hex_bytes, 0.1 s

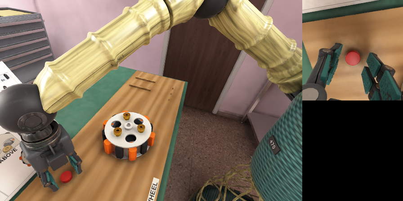R -197 417 195, 1 100 1, 67 -1 74, 50. Camera 463, 6 60 80, 99 -10 0

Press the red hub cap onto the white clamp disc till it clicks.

8037FD83A8008008008EC
